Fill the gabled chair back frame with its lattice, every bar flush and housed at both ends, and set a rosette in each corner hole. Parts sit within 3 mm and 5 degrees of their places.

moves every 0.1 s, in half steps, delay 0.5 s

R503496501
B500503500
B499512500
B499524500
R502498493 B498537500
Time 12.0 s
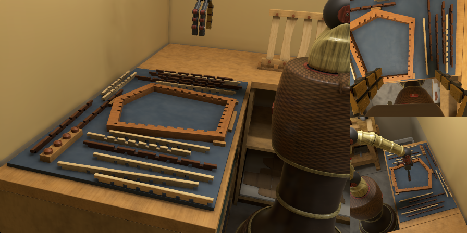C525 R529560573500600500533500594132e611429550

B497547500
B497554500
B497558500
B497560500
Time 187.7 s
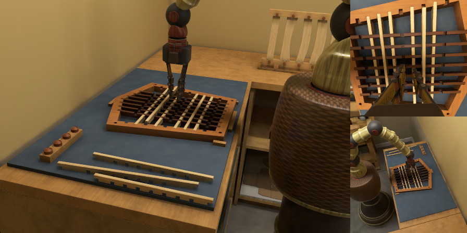C525 R500610541502600500404502527018e559458517

hold
R503510501
R503522501
R504528501
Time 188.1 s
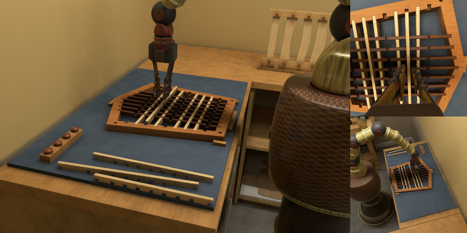C525 R494609542501600500404501526018e557460517

R503524501
R503516501
R502512499
R502506499
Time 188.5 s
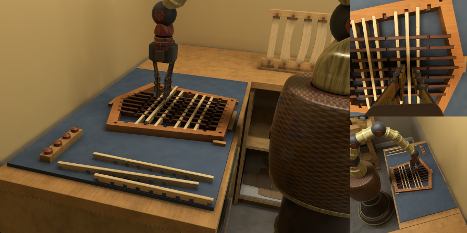C525 R494611542501600500404501526018e556461518

R502504499
hold
hold
R503496501
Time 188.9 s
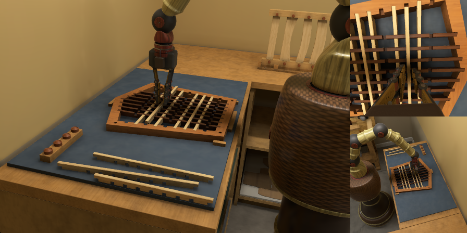C525 R494616542501600500404501527018e554464518

hold
hold
R503498501500502500482
hold
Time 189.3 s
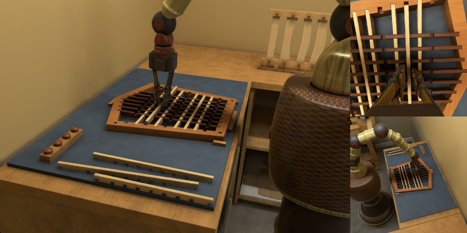C525 R494617542501600500404501527018e554465519

hold
R502496499
hold
hold
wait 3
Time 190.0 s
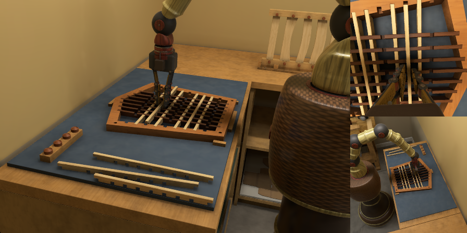C525 R494617542501600500404501527012e554465519

hold
R503494501
R503492501
R503490501
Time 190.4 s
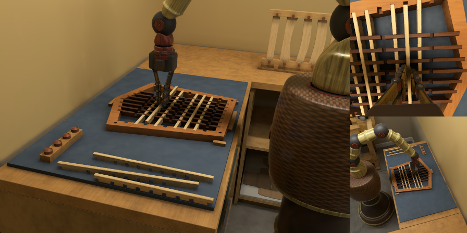C525 R494617542501600500404501527009e554465519

hold
hold
hold
R499502492496500489500
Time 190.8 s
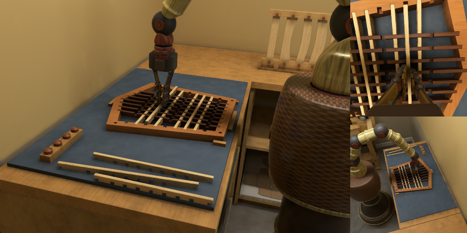C525 R494617542501600500404501527009e554464518

R499504484495500477500
R500506485495500478500
R504506492
R506502494
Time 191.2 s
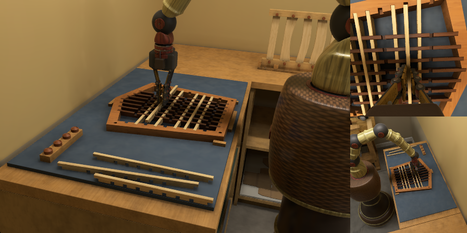C525 R494616542501600500404501527009e554464518

R506504492
R505504488
R503504489
R501504491
